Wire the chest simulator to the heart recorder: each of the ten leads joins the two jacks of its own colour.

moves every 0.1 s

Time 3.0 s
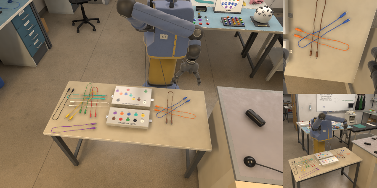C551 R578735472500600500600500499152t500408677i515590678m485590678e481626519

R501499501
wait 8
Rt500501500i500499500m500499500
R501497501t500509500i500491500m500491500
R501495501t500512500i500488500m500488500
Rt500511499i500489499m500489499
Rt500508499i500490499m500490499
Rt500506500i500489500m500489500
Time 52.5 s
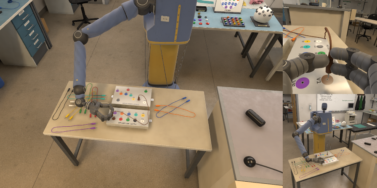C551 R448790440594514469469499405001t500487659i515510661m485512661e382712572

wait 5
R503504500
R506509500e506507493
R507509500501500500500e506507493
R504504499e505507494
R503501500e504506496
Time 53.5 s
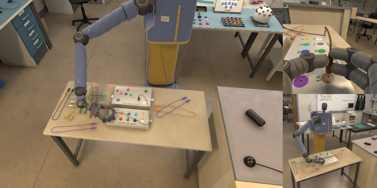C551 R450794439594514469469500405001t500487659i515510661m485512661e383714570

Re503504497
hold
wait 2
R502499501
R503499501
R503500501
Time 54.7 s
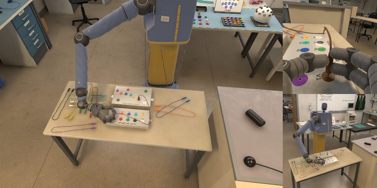C551 R451796439594514469469500405001t500487659i515510661m485512661e384715570

R498500502
R496501503
R494502503
R493503503
R494504503t500525481i500480487m500478486
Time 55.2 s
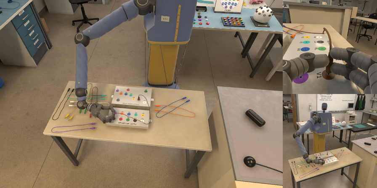C551 R450797440594513469469499405001t500487660i515510661m485512661e384716570

R495506503
R496507502
R497508502
R498506502
R498505502
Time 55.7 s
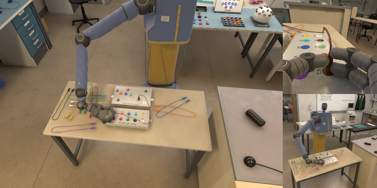C551 R449798440594513469469499405001t500487660i515510661m485512662e385717569

hold
hold
R497506502500501499500
R496507502499501497500
hold
R496506502500500500500
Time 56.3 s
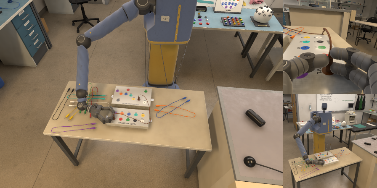C551 R449798440595509469469499405001t500487660i515510661m485512662e386721570

hold
hold
R499502501m500478485
R500498500t500519486i500486491m500484489
R500497500t500505494i500499496m500497495
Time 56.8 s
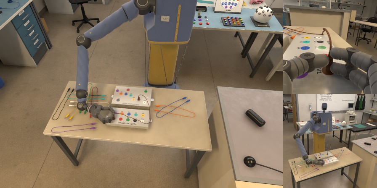C551 R449798440595509469469499405001t500487660i515510661m485512662e386721570

Rt500494499i500508499m500506498
Rt500492499i500510500m500507498
Rt500493499i500509501m500507500
R498496502i500504501
R495494503t500499500m500501500
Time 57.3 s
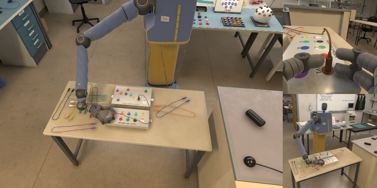C551 R448798440594509469469499405018t500479658i515519660m485519660e385720570

R491490504t500501500
R490483505
R493470504t500501500
R494460502499500501500
R483459503496499509500
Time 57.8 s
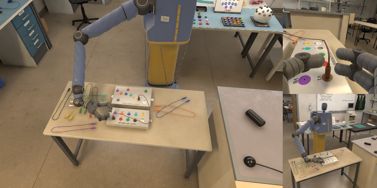C551 R444787441594510468468499405017t500480658i515519660m485519660e380713575

R469463505493499516500e485456508
R463471505491498520500e487458504
R467485506491496521500e493467498
R473493504492495521500e498474494
R473495504492495522500e499477495
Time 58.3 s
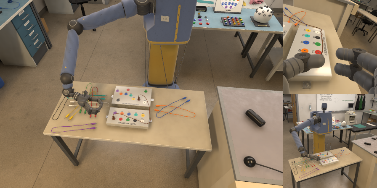C551 R427776443588535468476475406017t500480658i515519660m485519660e374693579

R469496505491493525500e499477490
R463496506490490529500e502479488
R458495506490488532500e503482487
R457495507491485534500e504486484
R456496507493483535500
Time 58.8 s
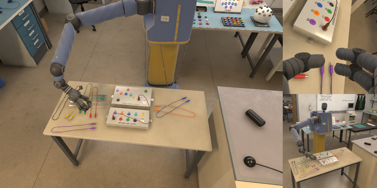C551 R406776446567569472511453412017t500480658i515519660m485519660e373682578

R454496507494481536500
R450496507496478538500
R448500507499475539500
R448506506501474538500
R448517506503476535500e511489476
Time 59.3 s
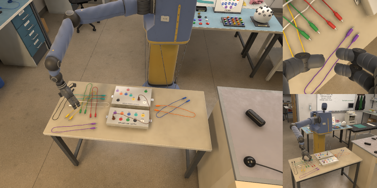C551 R381777449526595482564469430017t500480658i515519660m485519660e376672571

R450527506504479530500
R456536506504486520500
R465544505502494510500
R478543504
R491537502
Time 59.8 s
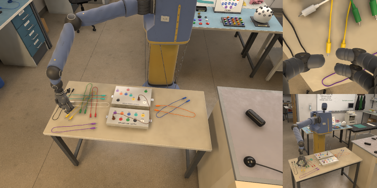C551 R357795452495599490586499449017t500480658i515519660m485519660e379676564

R499523500
R501509501
hold
hold
R501507501506500497500
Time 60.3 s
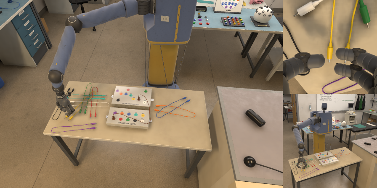C551 R356803452494599489586500449017t500480658i515519660m485519660e380678563

R501514500511500494500
R504516497509500495500
R503513499e517510476
R501508503
R500503504
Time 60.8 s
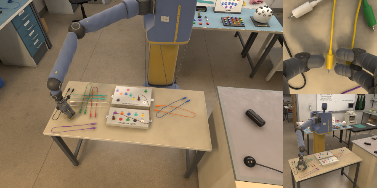C551 R356811452500600500586500449017t500480658i515519660m485519660e388682550

R496500505
R492499506
R490499507
R490499508499500501500
R494500506494500504500
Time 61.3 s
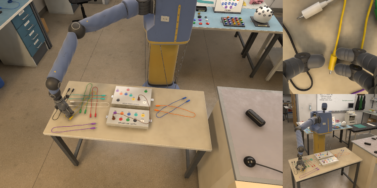C551 R352812455500600500586500449017t500480658i515519660m485519660e387683551

R500501504489500506500
R503501503491500505500
R503500501
R502500499
hold
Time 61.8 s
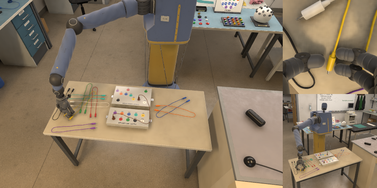C551 R352813455494599490586500449017t500480658i515519660m485519660e380682562

R501499501
hold
hold
R504498502
R506498502
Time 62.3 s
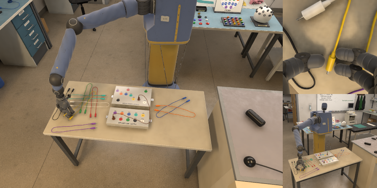C551 R352813455494599490586500449017t500480658i515519660m485519660e380682562

hold
R502498501
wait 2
Rt500505500i500496500m500496500
hold
Ri500495500m500495500
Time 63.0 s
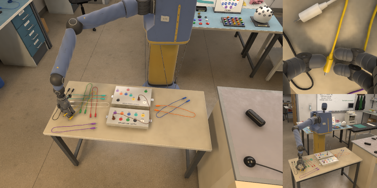C551 R353813456494599490586500449010t500483658i515516660m485516660e380682563

Rt500503500i500496500m500495500
Rt500503500i500496500m500495500
Rt500499500i500496500m500499500
Rt500499500i500500501
R501499501t500503498i500498499m500497499
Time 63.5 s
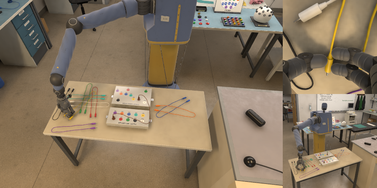C551 R353813455494599489586500449006t500484659i515512660m485513660e380682563

Rm500497499
hold
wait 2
R501497501
R501495501
R501492501
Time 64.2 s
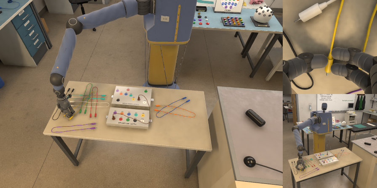C551 R353813455494599490586500449004t500485658i515512660m485513660e380682563

R501488501t500504498i500498499m500497498
R501482501i500498499m500496498
R501476501t500504498i500497499
R502479501t500505498m500495498
R501488501t500506497i500497498m500494497
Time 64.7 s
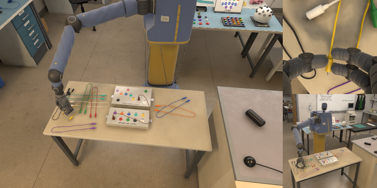C551 R353805456494599489586500449004t500486658i515511660m485513660e378679565

Ri500496498
hold
Rt500507496i500495497m500493496
hold
hold
R502498502t500509495i500494497m500491496
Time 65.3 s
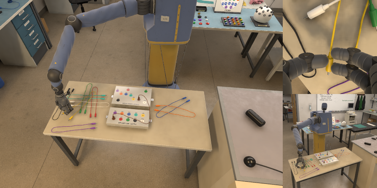C551 R353804456494599489586500449004t500486659i515511660m485513661e379679565

hold
hold
Rt500510494i500492496m500490495
hold
R501495501t500511493i500492495m500489494
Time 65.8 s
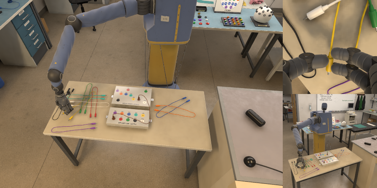C551 R353804456494599490586500449003t500486659i515511660m485513661e378679565

R501480501
R502462502t500512493i500491495m500488494e498487502
R504446505499501500500e494480510
R507436509499502500500t500513492i500490494m500487493
R509432513497503500500
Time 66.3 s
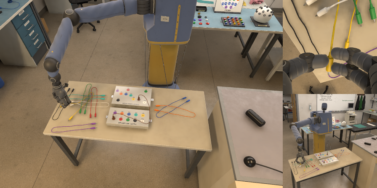C551 R354784457493599488586500448003t500487659i515511661m485513661e375671573

R512433517494505500500
R513434520491507501500t500514491i500488493m500486492
R514434521488508501500
R514434520486509500500t500515490m500485491
R514434521484511499500
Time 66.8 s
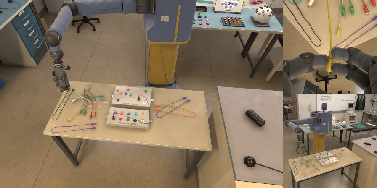C551 R360750467489595471579490439003t500487659i515511661m485513661e367667600

R514434520482512499500t500516490i500487492m500484491
R514434521480512498500
R514434521478512497500t500517489i500486492
R514435522477512496500i500486491m500483490
R514435521476512495500t500518488i500485491m500482490
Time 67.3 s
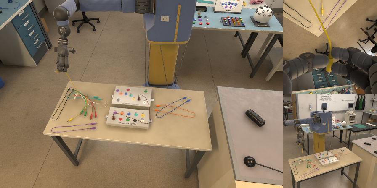C551 R367712478481577439561460432003t500487659i515511661m485513662e364672630

R514435520476511495500
R512435518477510494500e505527541
R510434515477509493500t500520487i500484490m500481489e505530534
R509427511474509492500e506530531
R507424510475507492500t500521486i500483489m500480488e506521524
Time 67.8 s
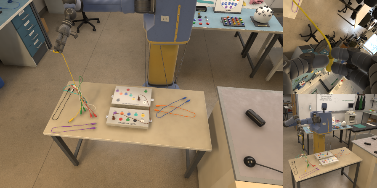C551 R372678485475548416543428446003t500487659i515511661m485513662e366683649

R504429505479505493500e503512515
R502432502481504494500t500521484i500482488m500479487e502509507
R502431501484503495500e500503498
R502431501486502495500e499498492
R502431501489501496500t500523483i500481487m500478486e497494486
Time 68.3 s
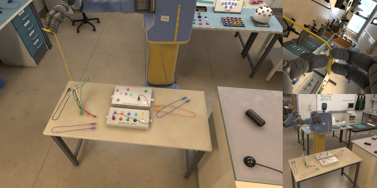C551 R372642485474525407531411467003t500487659i515511661m485513662e366684648

R501431502492501498500
R502435501
R503444501t500524482i500480486m500477485
R502465501
R501486502
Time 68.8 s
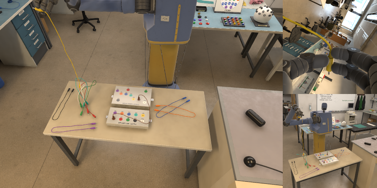C551 R372616485474521406530409471003t500487659i515511661m485513662e364673635

hold
R501499502
hold
hold
R503499501
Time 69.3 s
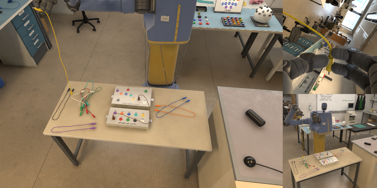C551 R372616485474521406530409471003t500487659i515511661m485513662e364673635

R503499501
hold
hold
hold
hold
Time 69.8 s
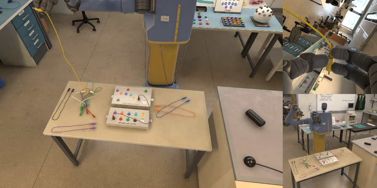C551 R372617485474521406530409471003t500487659i515511661m485513662e364673635

hold
hold
hold
hold
hold
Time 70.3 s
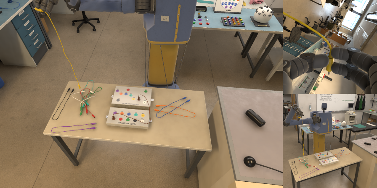C551 R372617485474521406530409471003t500487659i515511661m485513662e364673635

hold
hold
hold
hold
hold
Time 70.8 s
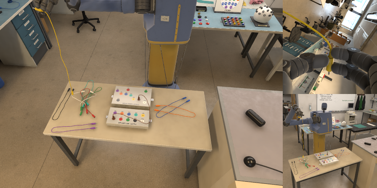C551 R372617485474521406530409471003t500487659i515511661m485513662e364673635

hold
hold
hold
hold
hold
